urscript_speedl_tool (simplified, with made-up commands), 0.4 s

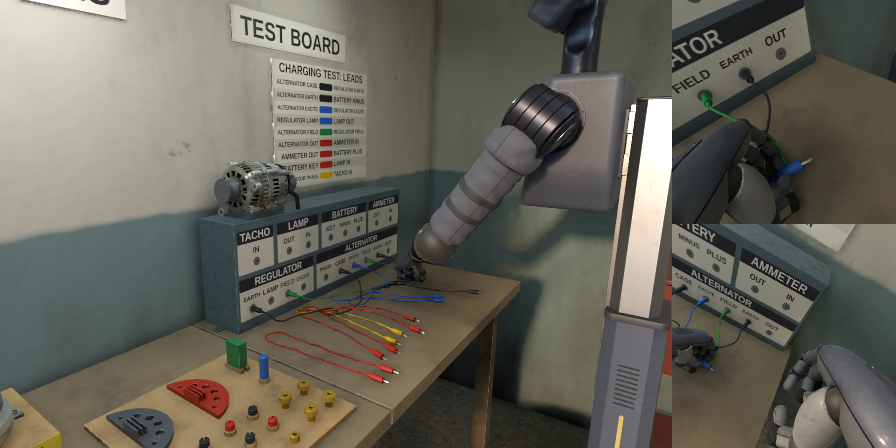R 446 259 1473, -13 98 -17, -80 0 60, 9, tips 18 30 107, 18 64 108, 6 44 74, -10 40 66, -22 39 59. L 263 497 1394, 25 94 22, 64 0 -77, 0, tips 19 -37 105, 18 -58 110, 6 -45 63, -10 -43 56, -22 -42 51. Base. Camera 496, 0 21 98, 100 0 0

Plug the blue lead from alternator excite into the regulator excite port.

right: speedl(in_tool([0.000, 0.000, 0.000, 0.00, 0.00, 0.00]), a=5)
right: rq_move(233)
right: set_thumb([0.000, 0.000, 0.000])
right: set_index([0.000, 0.000, 0.000])
right: set_middle([0.000, 0.000, 0.000])
right: set_ring([0.000, 0.000, 0.000])
right: set_little([0.000, 0.000, 0.000])
left: speedl(in_tool([0.001, 0.001, 0.002, -0.01, 0.00, 0.03]), a=5)
left: rq_move(183)
left: set_thumb([-0.009, 0.078, 0.023])
left: set_index([-0.015, -0.091, 0.022])
left: set_middle([0.000, 0.003, 0.023])
left: set_ring([0.000, 0.003, 0.013])
left: set_little([0.002, 0.007, 0.017])
set_base([0.000, 0.000, -0.003])
